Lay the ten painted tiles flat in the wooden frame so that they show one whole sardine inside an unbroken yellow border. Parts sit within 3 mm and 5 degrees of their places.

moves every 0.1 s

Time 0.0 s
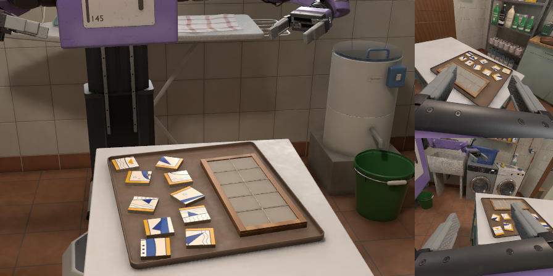C525 R402585580597523503511466407094e310602647 L550589593437522425425507566094e552579711

hold
B500500496
B500500487
B500500472
R499500500 L499500499 B500500457
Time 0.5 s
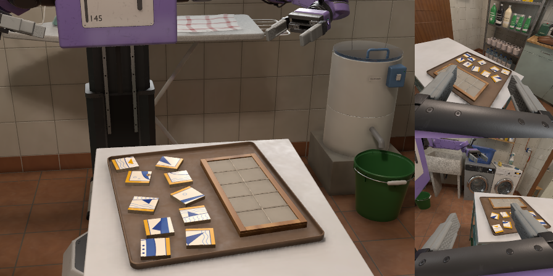C525 R398585582597523498506466406094e309602651 L546589588434522428428507569094e553579707

B500500444
R498500500 L498500498 B500500434
B500500427
B500500421
B500500419
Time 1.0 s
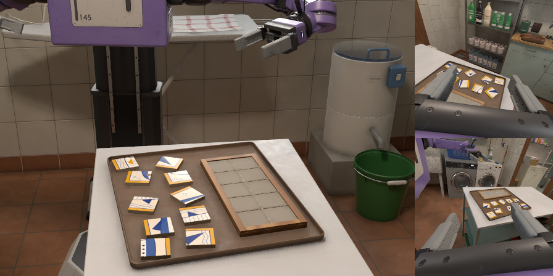C525 R377585592594523475483466407094e308602679 L522589561418522447447507584094e558579678

B500500419
B500500422
B500500428
B500500436
B500500447
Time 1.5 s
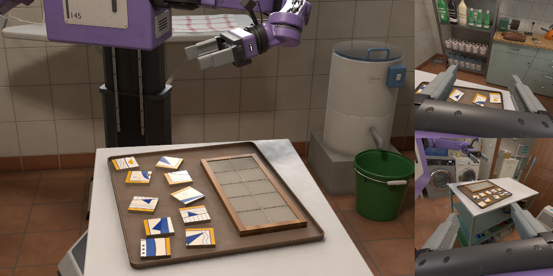C525 R359585608585523452461466415094e314602711 L492589542408522469470507595094e556579644

B500500459
L501500501 B500500473
R501500500 B500500487
R501500499 L502500501
hold
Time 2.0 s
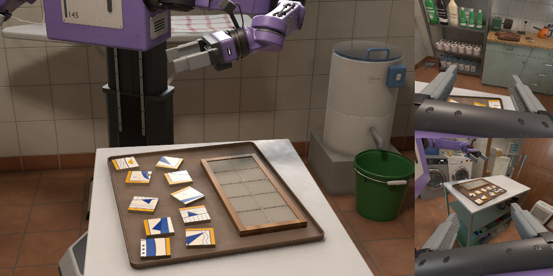C525 R355585613581523446455466417094e318602721 L483589538406522475476507597094e553579634

hold
hold
R500500500
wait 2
R500500500
L498499498500499500500
L495498495500498501500
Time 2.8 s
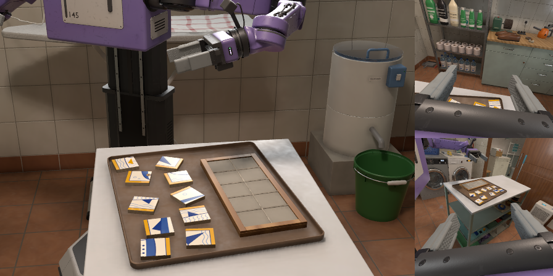C525 R355585612581523447455466417094e317602720 L483589538406522475476507597094e553579634

L491496491500496502500
L487494487501494504500e500495492
L483493482501492505500e500492489
L479493477501490506500e501488488
L476493473502487506500e500489485
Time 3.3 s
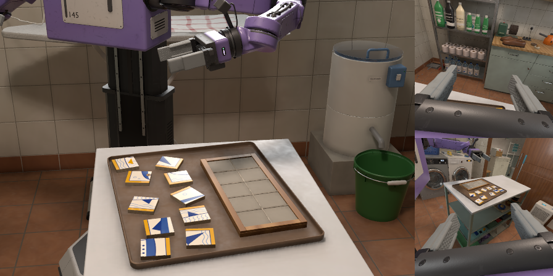C525 R355585612581523447455466417094e317602720 L479587533407518468468505595094e553578631

L474494470502485507500e499490482
L473496468503482507500e498489480
L472501466504480506500e498489479
L472506465505478505500e497488476
L474512466506476504500e495491474
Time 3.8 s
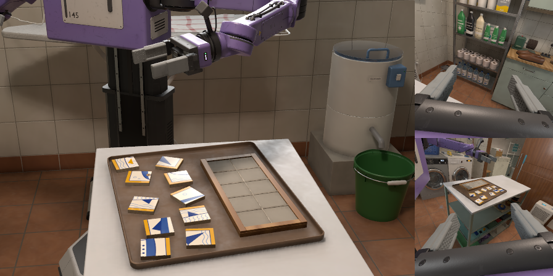C525 R355585612581523446455466417094e317602720 L469586520415512449449498586094e553573624

L476517468507475503500e495491473
L479525472509473502500
L482532477511473500500
L485539483512472498500
L489544489514473496500
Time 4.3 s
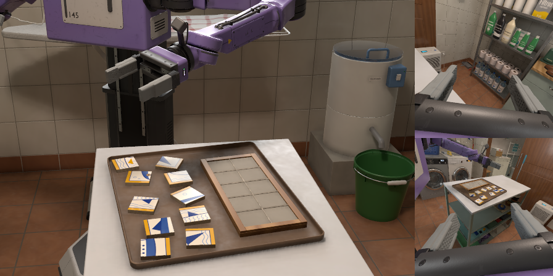C525 R355585612581523446455466417094e317602720 L462595509435517426424488564094e551571613

L493549497515473494500
L497552505516474492500
L500554513517475490500
L503554520518477489500
L505553526518479489500
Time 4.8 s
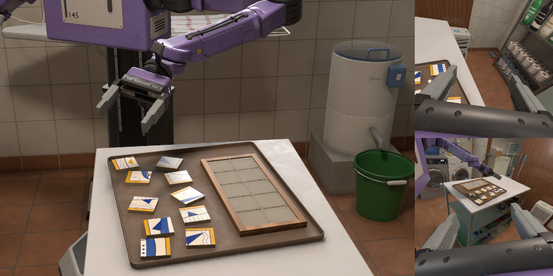C525 R355585612581523447455466417094e317602720 L460614511464538415407486533094e547571602

L507550531518481489500
L508545533517483489500
L509540534516485489500e488509484
L508534533515487490500e490509486
L508529531513489492500e491510489
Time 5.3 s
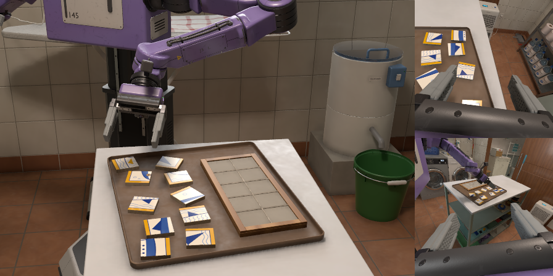C525 R355585612581523447455466417094e317602720 L462631522489559420401494509094e543574595

L506523526511491493500
L505517521508493495500
L504511514506496496500
hold
L501503504502499499500
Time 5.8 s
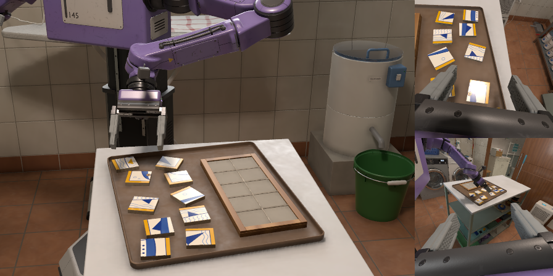C525 R355585612581523447455466417094e317602720 L464637530500568427400500500094e541576593

hold
hold
hold
L500506501500500500473
L500514501
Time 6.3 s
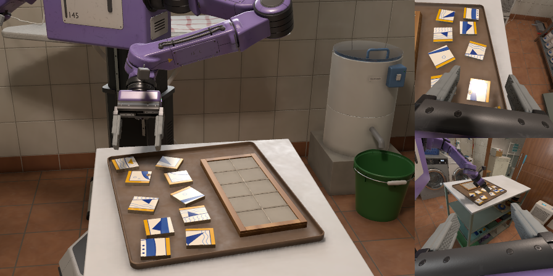C525 R355585612581523447455466417094e317602720 L463638531500569427400500500069e541576592

L500526502
L500535502
L500539501
L500538502
L500531501
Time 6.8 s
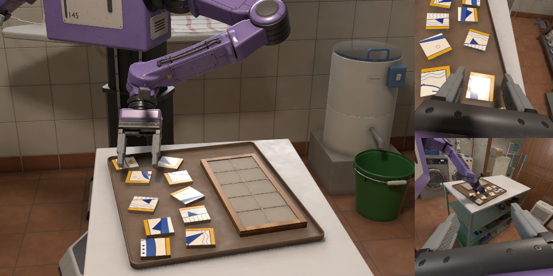C525 R355585612581523447455466417094e317602720 L463651531500569427400500500067e539579590

L500524501
L500516501
L500510500500500500479
hold
hold
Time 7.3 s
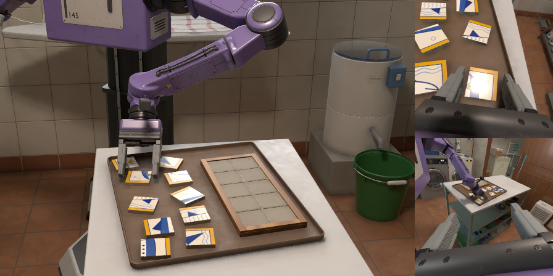C525 R355585612581523447455466417094e317602720 L463656531500569427400500500067e537582588

hold
hold
hold
L500499500
L500493500
L502486499500500500490
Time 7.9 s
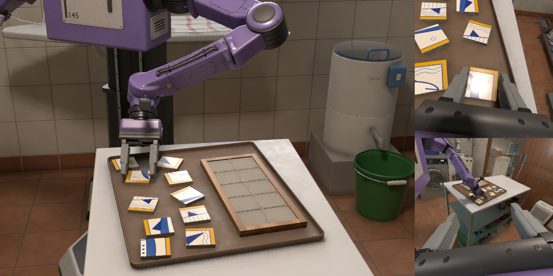C525 R355585612581523447455466417094e317602720 L463655531500569427400500499054e537581588

L508481495500499500500
L518479488500497500500
L535480476500495500500
L551481464500493500500
L564484455500492500500
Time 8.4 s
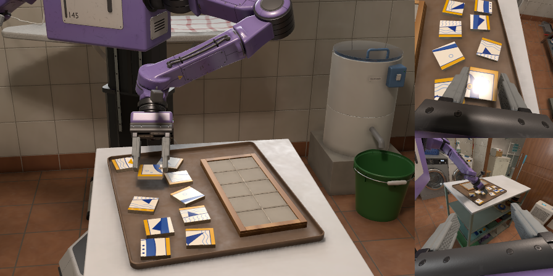C525 R355585612581522447455466417094e317602720 L471649526503569427400500496054e541577593

L571486450500491500500
L575490448499490500500
L576493447499490500500
L577497448499490500500
L577500448500490500500
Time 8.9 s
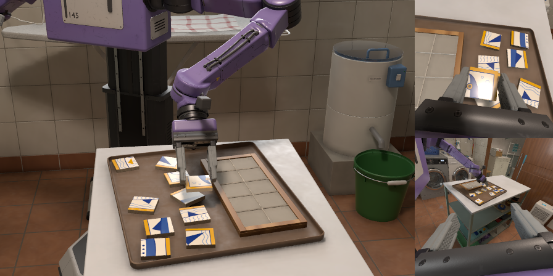C525 R355585612581523446455466417094e317602720 L502645506513569428402500482054e546573602

L575503449500490500500
L570504451500491500500
L558505459500492500500
L544505469
L528504481499496499500
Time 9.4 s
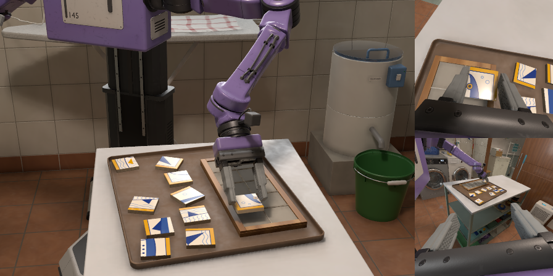C525 R355585612581523446455466417094e317602720 L526647491520569430404500472054e545573599

hold
hold
L501500500500500500500
hold
hold
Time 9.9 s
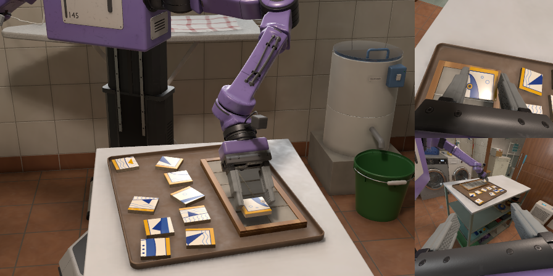C525 R355585612581523447455466417094e317602720 L528647489521568430404500471054e545574598

hold
L500504500
L500508500
L500512500
L500514500
L500512500
